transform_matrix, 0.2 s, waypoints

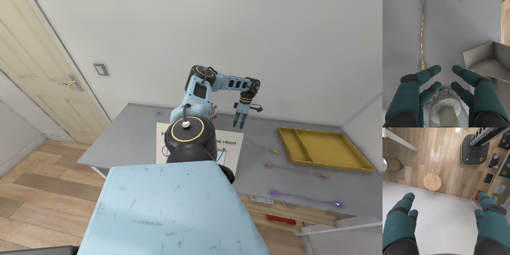R 329 -486 514, 0 0 -100, 0 100 0, 112, tips 19 -66 131, 19 66 131, -19 66 131, -19 -66 131. L 366 582 152, -8 -24 -97, -51 -82 24, 19, tips 19 18 131, 19 -17 131, -19 -17 131, -19 17 131. Base. Head 86 46. Camera 58 81 671, 5 69 -72, 100 -7 0
right matrix: -1.000 0.000 -0.001 0.329 0.000 1.000 0.001 -0.486 0.001 0.001 -1.000 0.514; gripper: 0.112; thumb: 0.019 -0.066 0.131; index: 0.019 0.066 0.131; middle: -0.019 0.066 0.131; ring: -0.019 -0.066 0.131
left matrix: 0.854 -0.515 -0.075 0.366 -0.516 -0.822 -0.238 0.582 0.061 0.242 -0.968 0.152; gripper: 0.019; thumb: 0.019 0.018 0.131; index: 0.019 -0.017 0.131; middle: -0.019 -0.017 0.131; ring: -0.019 0.017 0.131
base: 0.000 0.000 0.000
head: 1.500 0.806

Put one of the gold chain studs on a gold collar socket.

right matrix: -1.000 0.000 -0.001 0.329 0.000 1.000 0.000 -0.487 0.001 0.000 -1.000 0.513
left matrix: 0.828 -0.560 0.027 0.337 -0.559 -0.828 -0.043 0.663 0.046 0.020 -0.999 0.077; gripper: 0.018; thumb: 0.019 0.017 0.131
base: 0.000 0.000 -0.001
head: 1.497 0.806
